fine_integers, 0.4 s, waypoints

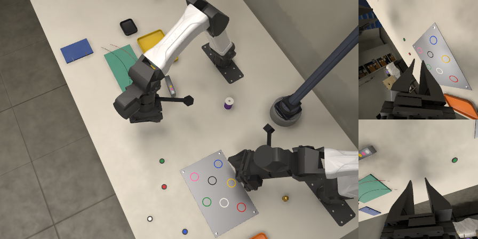R 406 -193 95, 12 -2 -99, 35 94 2, 32. L 289 63 112, 56 -44 -70, -30 68 -67, 17. Camera 581 215 1085, -21 -33 -92, -85 53 0
40634,-19297,9544,5383,29753,-54,3182,28860,6317,11158,-6835,24458,-8578,1737

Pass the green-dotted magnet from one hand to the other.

45766,-9676,4296,7479,29114,-188,3182,30219,5070,9720,-8712,20631,-11072,1738
